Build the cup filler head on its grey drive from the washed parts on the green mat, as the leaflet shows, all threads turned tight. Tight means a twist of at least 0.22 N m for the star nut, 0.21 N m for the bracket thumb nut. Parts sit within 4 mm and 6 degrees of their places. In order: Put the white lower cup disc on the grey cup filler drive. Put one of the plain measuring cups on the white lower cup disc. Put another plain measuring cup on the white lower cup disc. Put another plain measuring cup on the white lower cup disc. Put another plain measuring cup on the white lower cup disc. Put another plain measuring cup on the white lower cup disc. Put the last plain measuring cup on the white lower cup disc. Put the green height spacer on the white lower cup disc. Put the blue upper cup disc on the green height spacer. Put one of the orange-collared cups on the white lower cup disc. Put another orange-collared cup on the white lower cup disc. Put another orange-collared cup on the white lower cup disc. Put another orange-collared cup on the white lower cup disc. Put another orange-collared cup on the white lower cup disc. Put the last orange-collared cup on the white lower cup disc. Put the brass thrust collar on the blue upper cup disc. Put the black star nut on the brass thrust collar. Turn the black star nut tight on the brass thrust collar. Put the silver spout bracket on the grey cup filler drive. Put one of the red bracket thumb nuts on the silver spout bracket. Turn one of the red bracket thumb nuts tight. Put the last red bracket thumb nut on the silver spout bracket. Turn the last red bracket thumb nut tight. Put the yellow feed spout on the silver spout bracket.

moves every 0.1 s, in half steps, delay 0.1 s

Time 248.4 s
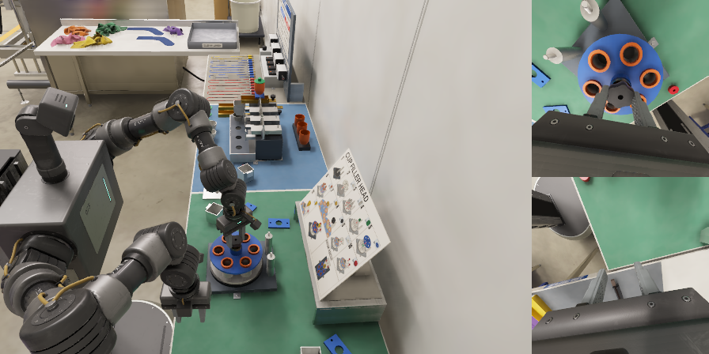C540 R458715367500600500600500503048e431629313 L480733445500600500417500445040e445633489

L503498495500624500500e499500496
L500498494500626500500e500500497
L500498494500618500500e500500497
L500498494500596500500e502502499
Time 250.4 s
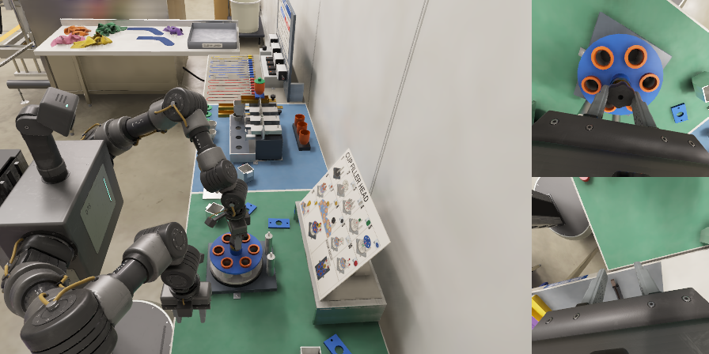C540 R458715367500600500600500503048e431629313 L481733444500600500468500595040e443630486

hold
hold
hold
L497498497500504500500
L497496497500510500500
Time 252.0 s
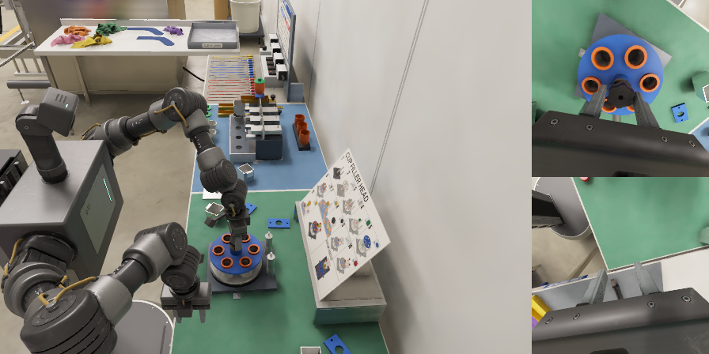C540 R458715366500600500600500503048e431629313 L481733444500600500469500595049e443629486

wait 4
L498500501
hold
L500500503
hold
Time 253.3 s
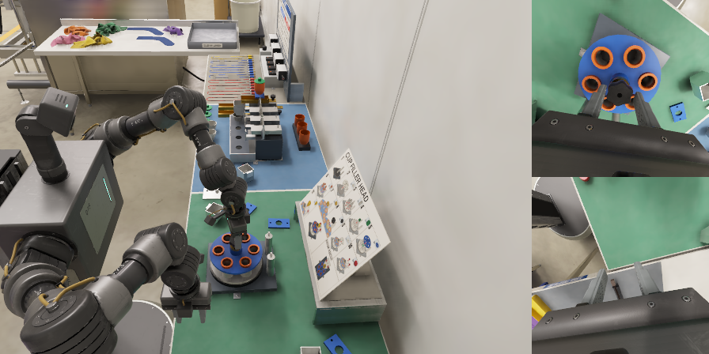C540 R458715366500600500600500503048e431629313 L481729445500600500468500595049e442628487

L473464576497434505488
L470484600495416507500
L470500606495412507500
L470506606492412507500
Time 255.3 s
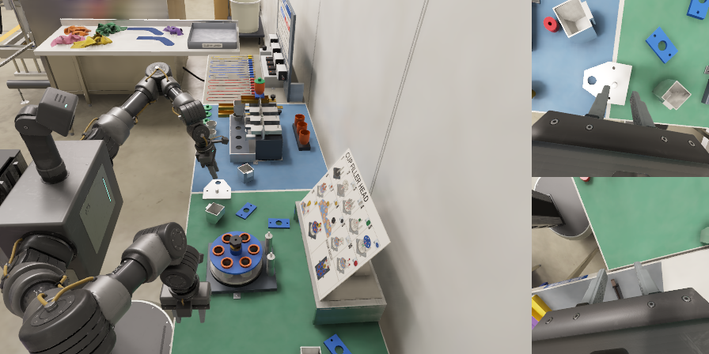C540 R458715367500600500600500503048e431629313 L454740540526597500502500400037e399653584

L500568503e511552506
L500536500
hold
hold
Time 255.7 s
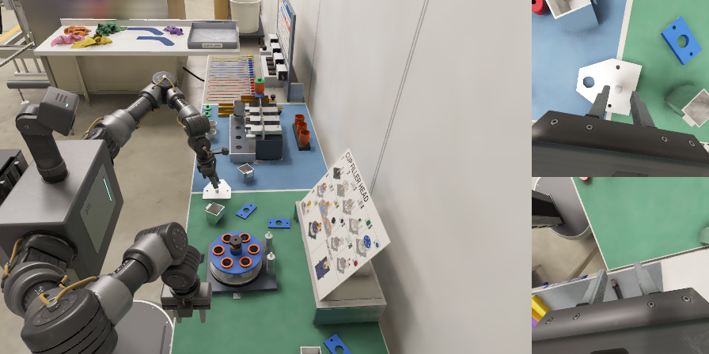C540 R458715367500600500600500503048e431629313 L453753541526597501504500400037e401664585

hold
hold
hold
hold
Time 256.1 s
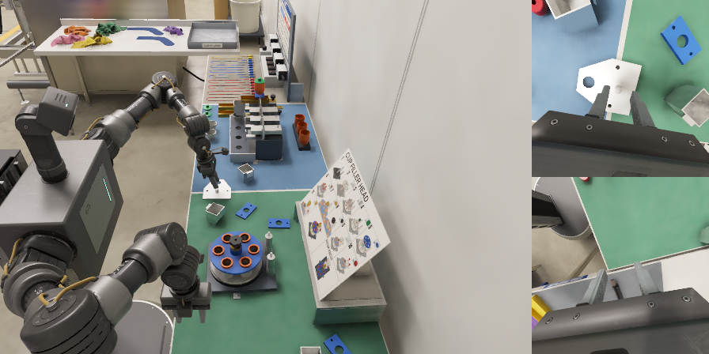C540 R458715367500600500600500503048e431629313 L453752541526597501504500400037e401664585

L500500497
hold
hold
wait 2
L500514503
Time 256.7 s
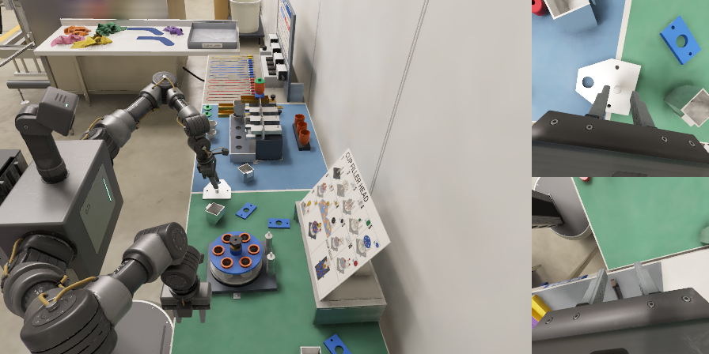C540 R458715367500600500600500503048e431629313 L454753541526597501504500400037e401664585

L501530504
L501538504
L503538503
L501534502
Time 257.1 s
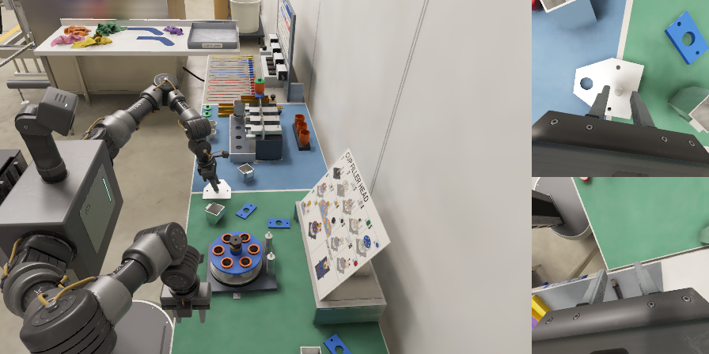C540 R458715367500600500600500503048e431629313 L454758541526597501504500400037e403667585

L498528501
L498516501
L500506500
hold
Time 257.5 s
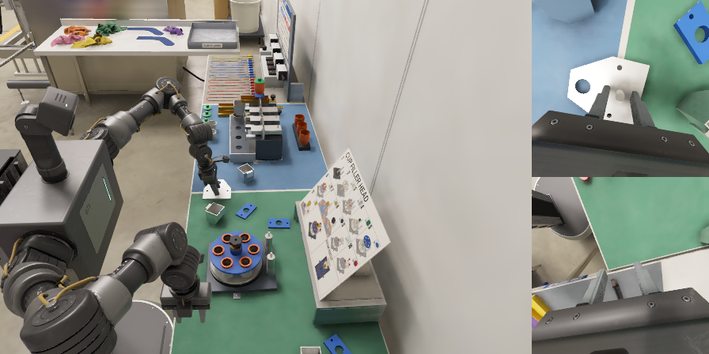C540 R458715367500600500600500503048e431629313 L454763542526597501504500400037e403669585

L499500498500500500463
hold
hold
hold
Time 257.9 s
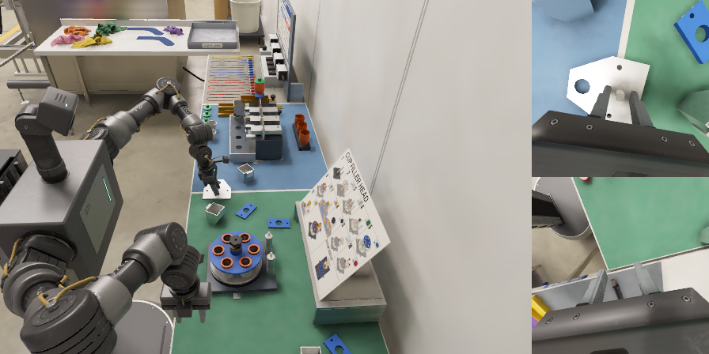C540 R458715367500600500600500503048e431629313 L454763541526597501504500400019e403669585

hold
hold
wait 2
L500474497
L501446492500496500500
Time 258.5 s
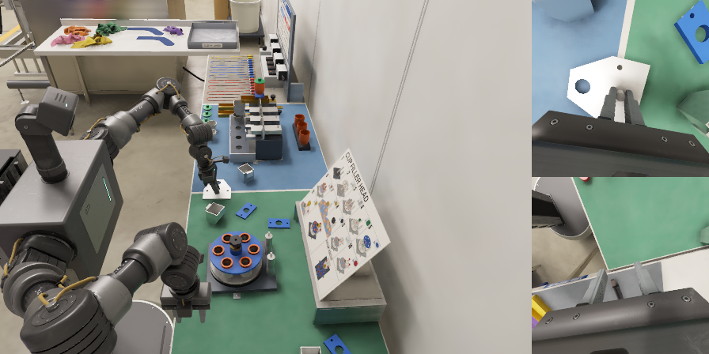C540 R458715367500600500600500503048e431629313 L454763541526597501504500400015e403669585

L505414472500488500500
L506398449501480502500
L513404423501468502500
L515420402500460500500e599412406
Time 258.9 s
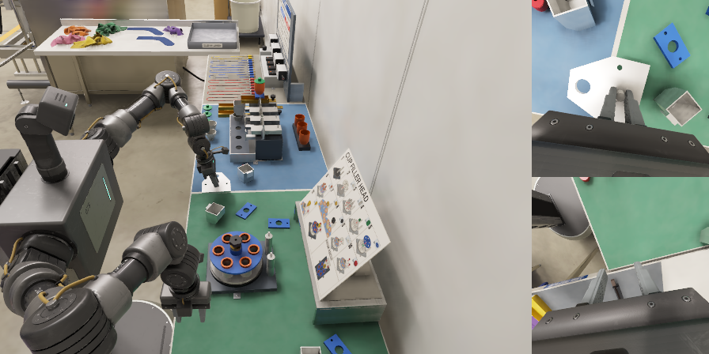C540 R458715367500600499600500503048e431629313 L455746535525597503514499401015e406661583

L516438388500454500500e608398377
L514446385501452502500e602402358
L511450382501450502500e587408347
L511452382500450500500e563412344
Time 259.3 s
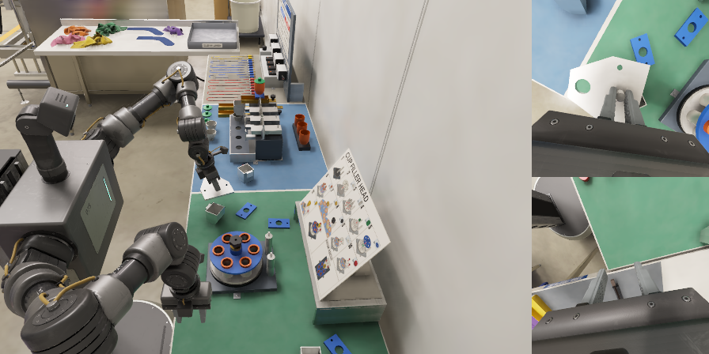C540 R458715367500600500600500503048e431629314 L458733510522597513549500413015e430638553

L513452380502450499500e546424346
L512452383502452499500e532446361
L512452383500452500500e523460368
L514452382499450498500e504450364
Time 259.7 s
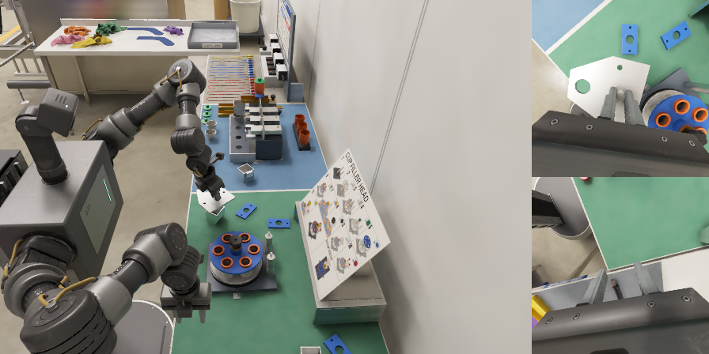C540 R458715366500600500600500503048e431629314 L461723486516597520576501435015e438626523

L514454385499452498500e495456369
L511454387500454500500e494472381
L508462411500464500500e495488409
L506476439500474500500e490488434
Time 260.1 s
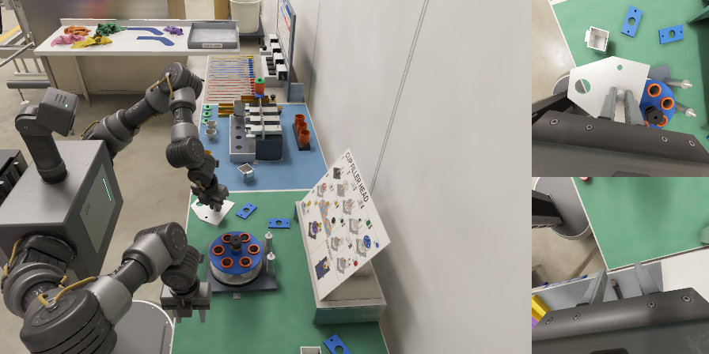C540 R458715366500600500600500503048e431629314 L463715464509597524592501462015e438619499

L503488470499486498500e491490465
L501494492e495494488
Le497498500
hold
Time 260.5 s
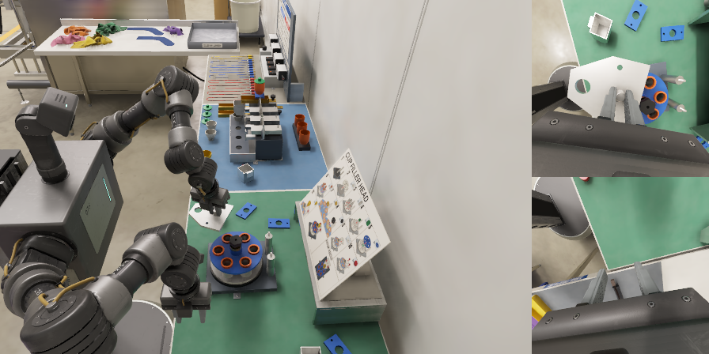C540 R458715367500600500600500503048e431629313 L464713460509597524595500468015e436618495

hold
hold
B501500500
B510500500
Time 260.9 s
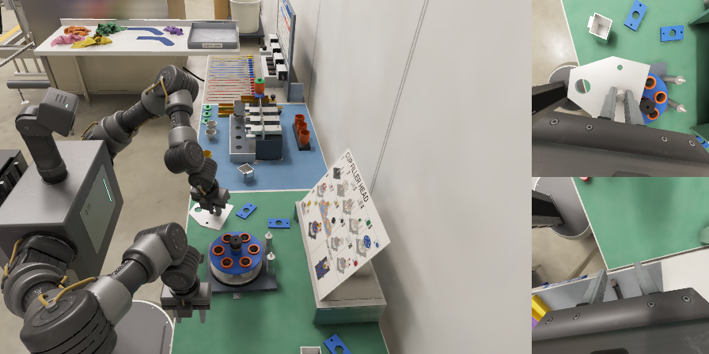C540 R458715366500600500600500503048e431629313 L464713460509597524595500468015e436618495

B525500500
B539500498
L511506501500500503500 B547500497
B547500498
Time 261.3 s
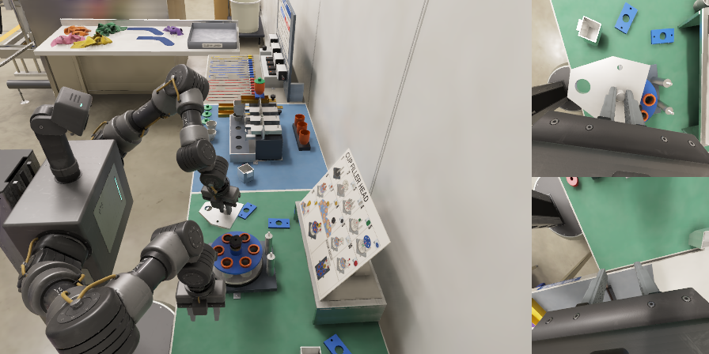C540 R473715368500600500600500503048e447629315 L479713462509597524595500468015e451618496

L500498500 B538500498
B525500499
hold
hold
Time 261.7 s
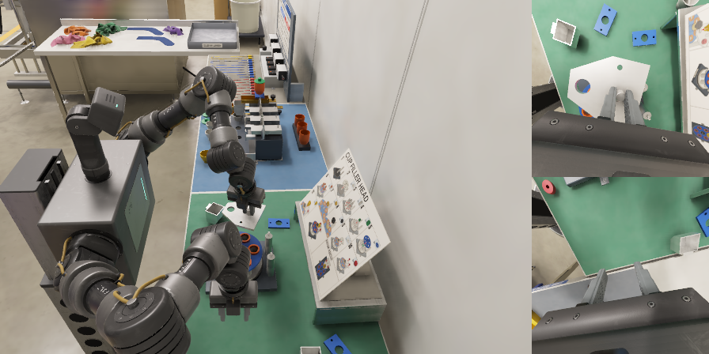C540 R485715368499600500600501502048e457629315 L491714462508597524595500467015e463618497

hold
hold
hold
L503500500
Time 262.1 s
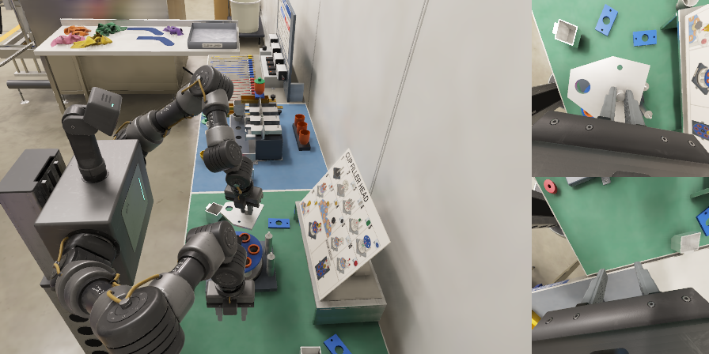C540 R484715368500600500600500503048e457629315 L490714462508597524595500468015e463618497

hold
hold
hold
Le512514508
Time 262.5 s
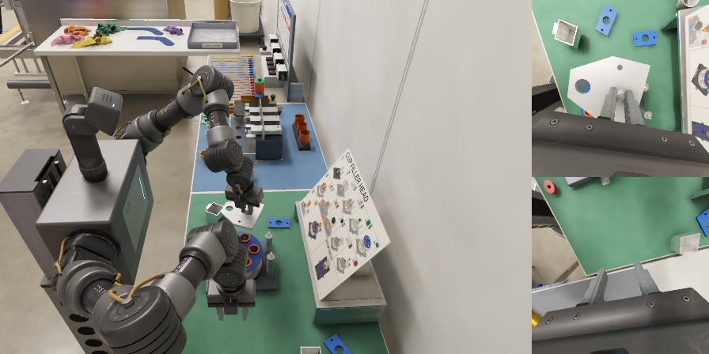C540 R484715369500600500600500503048e458629316 L490713462508597524595500468015e463618497

Le520526514
L500500494500498500500
L500502476500490500500
L502502451500480500500e494498441
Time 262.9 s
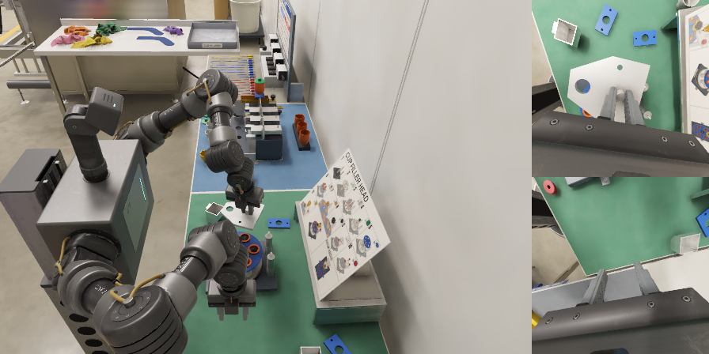C540 R484715369500600500600500503048e458630316 L490714462508597524595500469015e465622499

L503506421500468500500e484496405
L507510404502460499500e486512393
L507518401500460500500e496534395
L506524415500466500500e499542413
